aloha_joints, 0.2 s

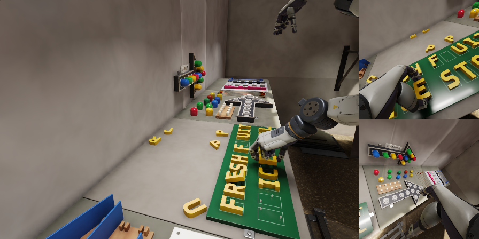R joints 99 10 -76 100 -116 102 -97, 516 59 461, 0 0 -100, 100 0 0, 96, tips 15 -12 123, 21 106 124, 4 106 125, -13 107 122, -28 104 102. L joints -67 4 15 133 -13 -37 71, 163 354 48, 20 -15 -97, -56 -83 1, 50, tips 15 -14 124, 23 -80 125, 6 -80 125, -10 -43 56, -22 -42 51. Torso joints 882. Base. Camera -345 784 413, 91 -22 -34, -25 -97 -3
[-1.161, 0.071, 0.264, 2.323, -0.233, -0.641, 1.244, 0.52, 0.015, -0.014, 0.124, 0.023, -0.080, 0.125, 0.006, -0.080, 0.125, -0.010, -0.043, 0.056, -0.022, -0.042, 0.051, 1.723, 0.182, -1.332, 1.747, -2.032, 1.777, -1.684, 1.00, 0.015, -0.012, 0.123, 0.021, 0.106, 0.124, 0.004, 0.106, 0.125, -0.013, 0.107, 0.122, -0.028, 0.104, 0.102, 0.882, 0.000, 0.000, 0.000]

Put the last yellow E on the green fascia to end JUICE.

[-1.157, 0.069, 0.263, 2.312, -0.236, -0.635, 1.245, 0.37, 0.016, -0.030, 0.122, 0.023, -0.070, 0.124, 0.007, -0.073, 0.124, -0.010, -0.044, 0.055, -0.021, -0.041, 0.052, 1.724, 0.180, -1.333, 1.745, -2.033, 1.776, -1.685, 1.00, 0.015, -0.012, 0.123, 0.021, 0.106, 0.124, 0.004, 0.106, 0.125, -0.013, 0.107, 0.122, -0.028, 0.104, 0.102, 0.882, 0.000, 0.000, 0.000]
